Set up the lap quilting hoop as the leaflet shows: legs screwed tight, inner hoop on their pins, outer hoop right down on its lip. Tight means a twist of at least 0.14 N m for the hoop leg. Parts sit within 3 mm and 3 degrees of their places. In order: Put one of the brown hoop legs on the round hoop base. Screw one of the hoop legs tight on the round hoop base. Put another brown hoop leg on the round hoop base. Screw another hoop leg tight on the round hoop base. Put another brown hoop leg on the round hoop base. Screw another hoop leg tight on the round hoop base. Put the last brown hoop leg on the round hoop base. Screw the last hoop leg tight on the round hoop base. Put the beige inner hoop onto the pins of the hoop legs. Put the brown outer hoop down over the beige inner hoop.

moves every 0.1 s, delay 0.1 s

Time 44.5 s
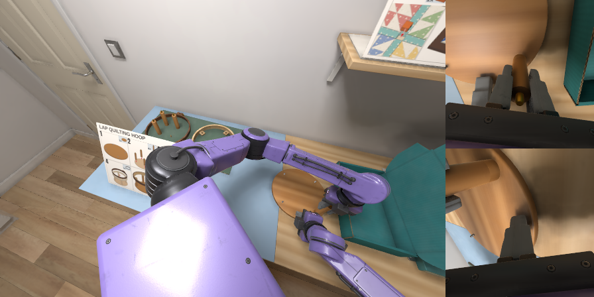C554 R582668288516582556477558422000e611592189 L602655291500600500573500431024e527602328 E558554

L500500500500573500500e498509496
L500500500500572500500
L500500500500572500500e499508496
L500500500500568500500
L500500500500550500500
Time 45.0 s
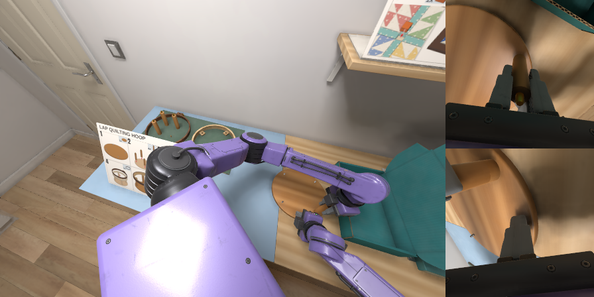C554 R582668288516582556477558422000e611593189 L602655291500600500489500401024e526604327 E558554

hold
L500500500500512500500
hold
hold
hold
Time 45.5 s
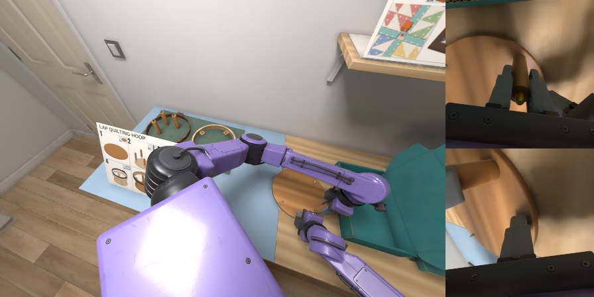C554 R583668288516582556477558422000e611592189 L602655291501600500448500415024e526605327 E558554

L500500500500515500500e499504498
L500500500500527500500
L501500500500526500500
L501500500500516500500
hold
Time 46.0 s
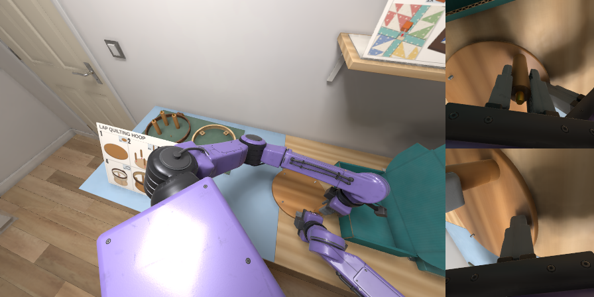C554 R583668288516582556477558422000e611593189 L602655291500600500430500429024e526606326 E558554

hold
hold
L500500501500501500500
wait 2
L500500500500501500511
hold
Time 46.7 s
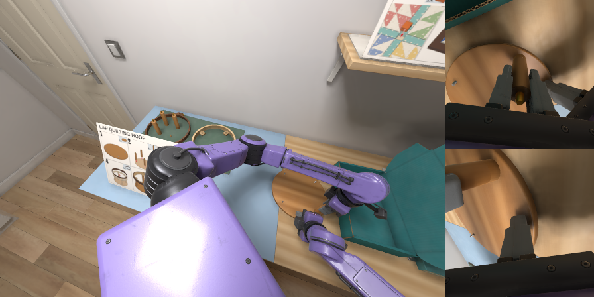C554 R583668288516582556477558422000e611593189 L602655291500600500428500431026e526606326 E558554

hold
hold
L501496501500499500500e501500499
L501489501500497500500e502497500
L500476500500494500500e504490503
L500462500500491500500e506481506
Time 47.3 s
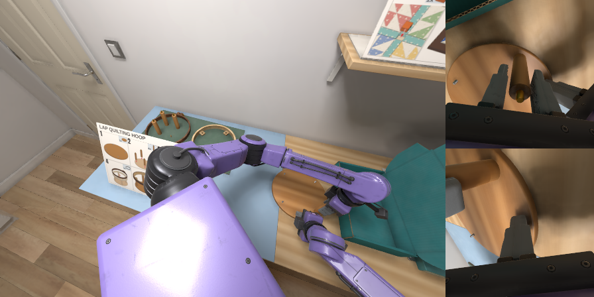C554 R583668288516582556477558422000e611593189 L602653291501600500428500431035e526606326 E558554

L493454506500488499517e499477516
L482453516500484496500e486477530
L469459526500482492500e469483542
L458468534501480490500e454489548
L452474538501480489500e445492547
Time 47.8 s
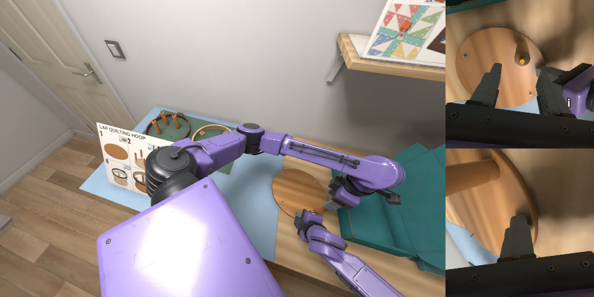C554 R582668288516582556476558422000e611593189 L595635296507600501444505417052e518597339 E558554

L450478540501480489500e439492543
L450480542501480489500e435491538
L450482544501480490500e433488532
L451485547502480491500e429488527
L451487549502481492500e428486520
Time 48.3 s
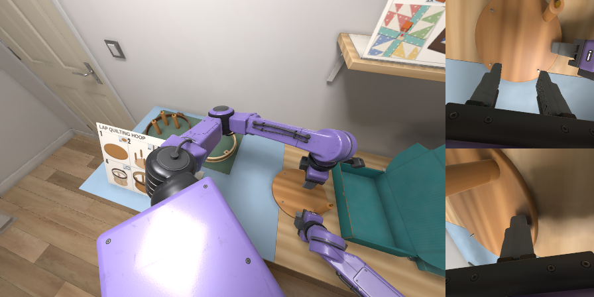C554 R583668288516582556477558422000e611593189 L577626311522597506469513406052e497595352 E558554

L452488551503481493500e427483514
L453490552503480494500e427479508
L454492554503480495500e427471502
L455494555503480496500e429466496
L455495556503480497500
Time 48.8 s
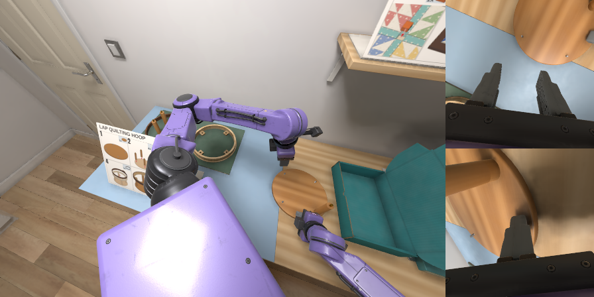C554 R583668288516582556477558422000e611592189 L555621334529594518500519402052e461584357 E558554

L454496556503480498500
L453497555502480498500
L451498553502480499500
L449498550502480499500
L447499547501479499500e453470467
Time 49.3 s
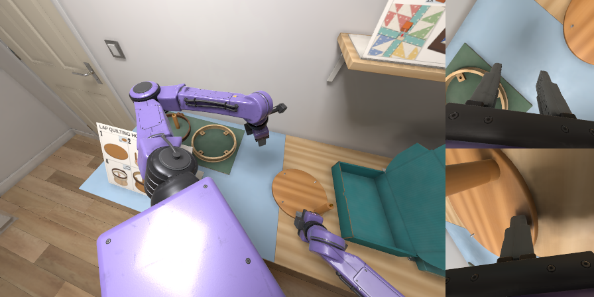C554 R583668288516582556477558422000e611593189 L537620354527592528526521406052e440573350 E558554

L444500544500479500500e458471465
L442500541500479500500
L440501538499479501500
L438501535498479501500
L436502531497480501500
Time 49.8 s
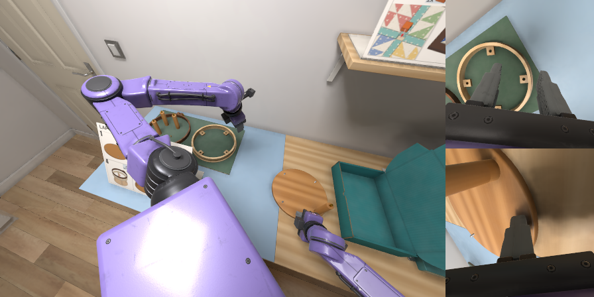C554 R583668288516582556477558422000e611593189 L514620371518592535553521418052e422562335 E558554

L434504528497480501500
L434505527496480502500e480486466
L435507527495480501500e487487472
L436509528493480501500e491490479
L437511529493479501500
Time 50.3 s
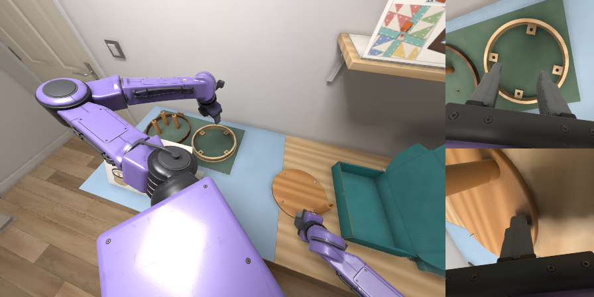C554 R583668288516582556477558422000e611593189 L486621383507594534574518435052e413556321 E558554

L438512530492479500500
L439514531491480500500
L441516531490480499500
L442517532490480499500
L444518533490481498500
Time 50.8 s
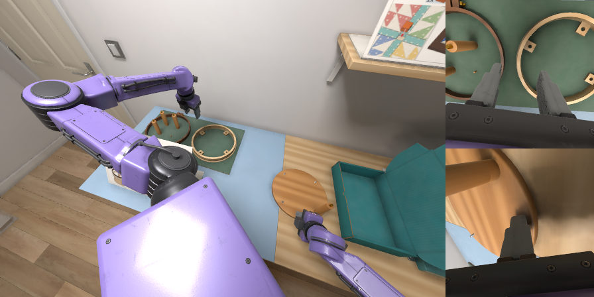C554 R583668288516582556477558422000e611593189 L460626395499597522590511458052e411555317 E558554

L445519534490481498500
L448519533490482498500
L452518531490483498500
L461515526491485498500
L471512520493489499500
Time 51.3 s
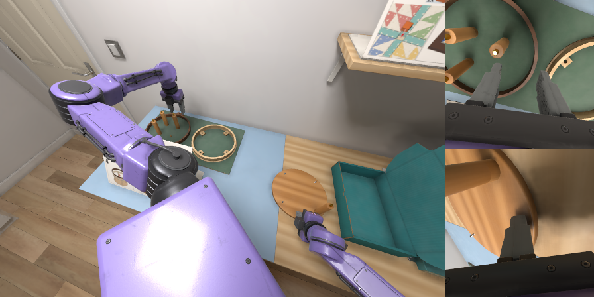C554 R583668288516582556477558422000e611592189 L436635409499600505599502484052e417561328 E558554

L482508513496493499500
hold
hold
hold
hold
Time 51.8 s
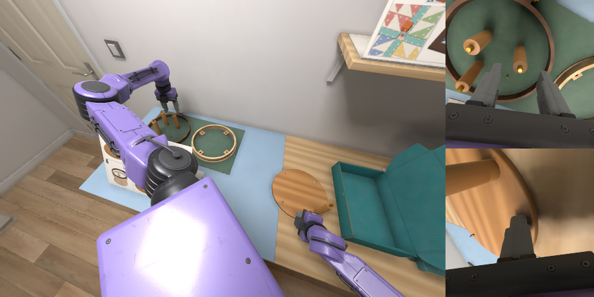C554 R583668288516582556477558422000e611593189 L429638413501600500600499492052e419563332 E558554

hold
hold
L501500501
L502500501
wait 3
L500505500
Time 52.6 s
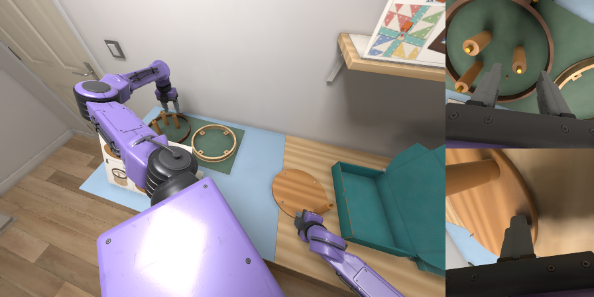C554 R583668288516582556477558422000e611593189 L430638414500600500600500492052e419563332 E558554

L500512500500500501500
L500523499
L500531499
L500533499
L501532499
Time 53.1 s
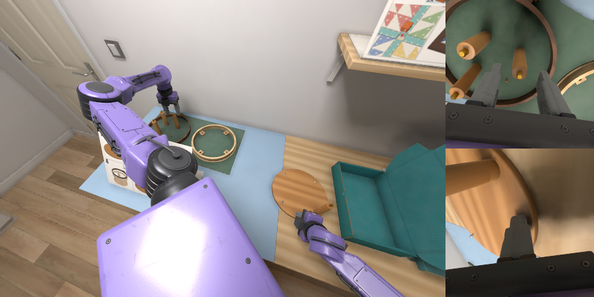C554 R583668288516582556477558422000e611593189 L429644413500600500600500493052e420565333 E558554

L501526499
L501520499
L500512500
hold
hold
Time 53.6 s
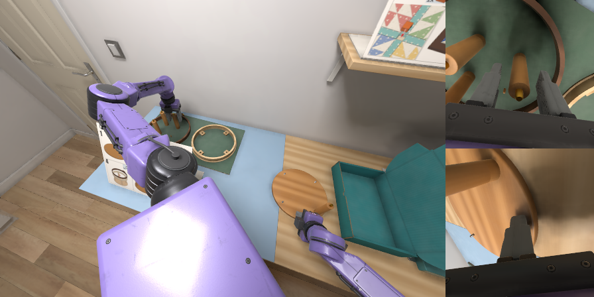C554 R583668288516582556477558422000e611592189 L430654413500600500600500492052e422567336 E558554

L501500500500500500460
L501500500500500500460
L501500500500500500460
L501500500500500501490
L501498500500499501490
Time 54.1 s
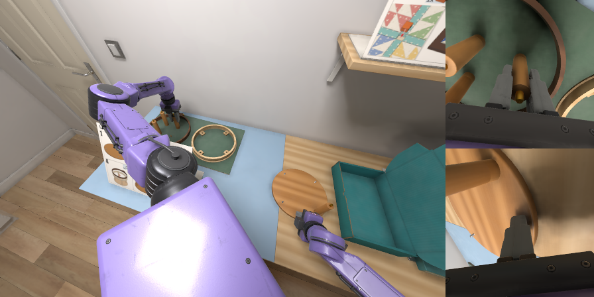C554 R583668288516582556477558422000e611593189 L429655413500600500600500492024e422567336 E558554

L501492500500497500490
L501483500500495500500
L506472501500491500500
L514465502501486500500
L530468505502482499500
